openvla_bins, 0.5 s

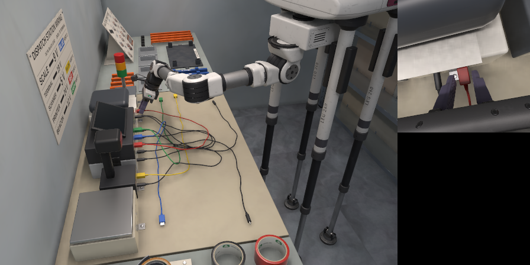R -273 -111 1531, -43 78 46, -16 -56 81, 30. Base. Camera 1649, -2 -82 -57

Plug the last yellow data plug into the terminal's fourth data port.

157 95 128 129 151 143 69 128 128 128
